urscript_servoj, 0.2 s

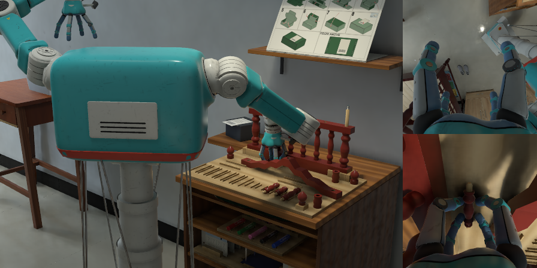R joints 25 49 -26 87 50 -87 -80, 460 -424 27, 7 -5 -100, -19 98 -6, 33, tips 0 -23 123, 22 0 123, 0 23 123, -23 0 123. L joints 104 70 -65 87 -67 115 -44, 439 312 505, 0 0 -100, 0 -100 0, 126, tips 0 73 123, 73 0 123, 0 -73 123, -73 0 123. Torso joints 499. Base. Camera -1501 -368 746, 95 11 -30, 11 -99 -1
servoj([0.4359, 0.8520, -0.4601, 1.5098, 0.8749, -1.5241, -1.3919]) # right
rq_move(189) # right
set_thumb([0.000, -0.023, 0.123]) # right
set_index([0.022, 0.000, 0.123]) # right
set_middle([0.000, 0.023, 0.123]) # right
set_ring([-0.023, 0.000, 0.123]) # right
servoj([1.8224, 1.2290, -1.1318, 1.5248, -1.1687, 1.9995, -0.7604]) # left
rq_move(0) # left
set_thumb([0.000, 0.073, 0.123]) # left
set_index([0.073, 0.000, 0.123]) # left
set_middle([0.000, -0.073, 0.123]) # left
set_ring([-0.073, 0.000, 0.123]) # left
set_torso([0.499])
set_base([0.000, 0.000, 0.0000])

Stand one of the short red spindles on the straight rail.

servoj([0.4358, 0.8519, -0.4604, 1.5110, 0.8735, -1.5243, -1.3904]) # right
rq_move(201) # right
set_thumb([0.000, -0.017, 0.123]) # right
set_index([0.017, 0.000, 0.123]) # right
set_middle([0.000, 0.018, 0.123]) # right
set_ring([-0.019, 0.000, 0.123]) # right
set_base([0.000, 0.000, -0.0005])
